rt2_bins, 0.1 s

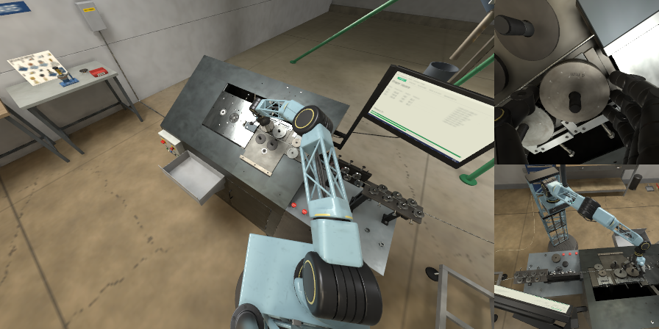R 1030 229 1119, 47 -25 -85, 83 45 33, 108, tips 0 -68 176, 30 56 178, 0 63 179, -30 55 178. Base. Camera 13 216 1939, 60 10 -79, 16 -99 0

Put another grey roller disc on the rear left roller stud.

0 128 128 128 128 128 128 77 128 131 128 128 128 128 128 127 128 128 130 128 128 128 128
